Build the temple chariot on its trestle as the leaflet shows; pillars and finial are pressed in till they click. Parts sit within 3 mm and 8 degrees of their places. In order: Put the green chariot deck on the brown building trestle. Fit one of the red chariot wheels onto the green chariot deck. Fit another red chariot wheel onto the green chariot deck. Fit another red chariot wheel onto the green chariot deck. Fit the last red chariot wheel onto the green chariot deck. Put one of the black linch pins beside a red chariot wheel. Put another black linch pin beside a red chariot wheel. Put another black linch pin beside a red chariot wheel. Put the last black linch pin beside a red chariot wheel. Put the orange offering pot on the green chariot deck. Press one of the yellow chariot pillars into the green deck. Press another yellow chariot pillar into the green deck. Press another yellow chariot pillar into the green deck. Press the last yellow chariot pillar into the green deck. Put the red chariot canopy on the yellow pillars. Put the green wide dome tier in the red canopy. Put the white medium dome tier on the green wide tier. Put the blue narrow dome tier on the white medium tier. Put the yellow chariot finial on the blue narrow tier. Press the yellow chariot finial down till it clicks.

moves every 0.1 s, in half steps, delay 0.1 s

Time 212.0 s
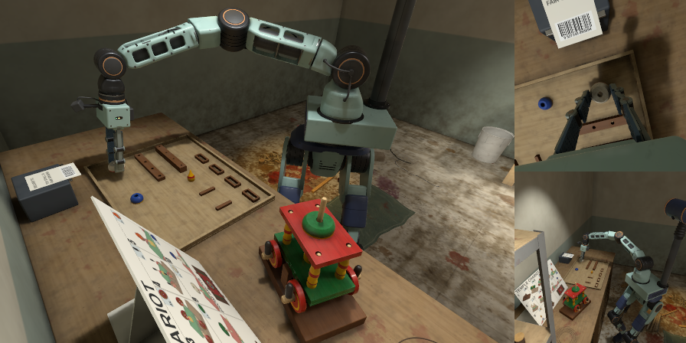C534 R409618429487599490434499575045e490526487

R584464441499506497500
R582464440499506497500
R584462439499506497500
R584462439499506497500
R584464439501506498500
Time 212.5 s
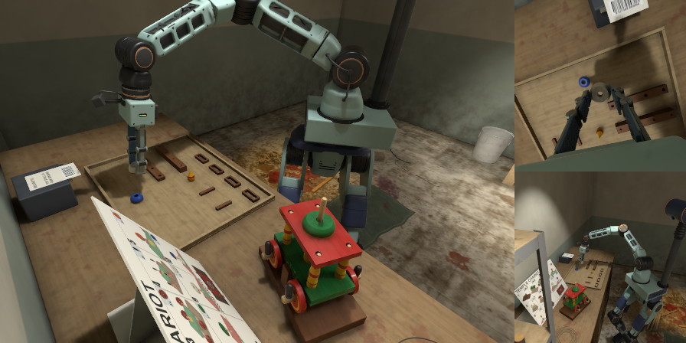C534 R433608414487599490439500579045e496510486

R583464439501506498500
R584464439498506499500e528446471
R584464441498506499500e529450469
R584464441499506497500
R584464441501506498500
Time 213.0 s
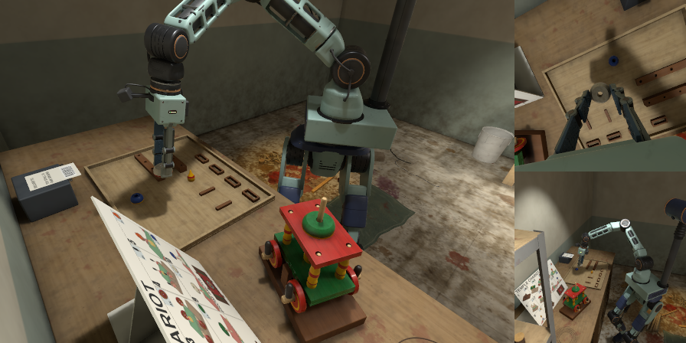C534 R453599401486599491444500583045e502498481

R584464439501506498500
R584464439500506500500
R584464441498506499500
R585464444499506497500
R585462442501506498500
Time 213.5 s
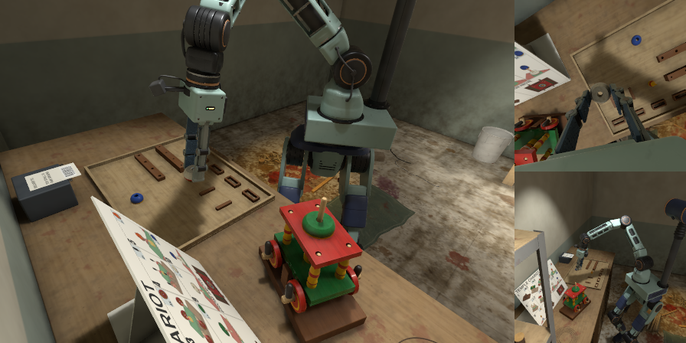C534 R476589385486599492449500586045e511488471

R584464441500506500500
R584464439498508499500
R584464441498506499500
R584464441501506498500
R583464443501506498500
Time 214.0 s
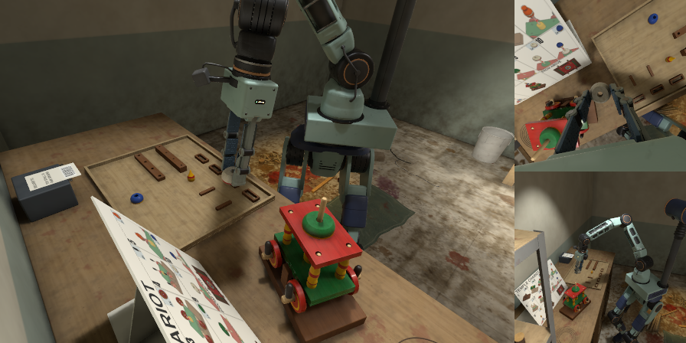C534 R502578369486599493455500589045e520481457

R584464441498506499500
R585464442498506499500
R585464442498508499500
R583466443501506498500
R577470447500506500500
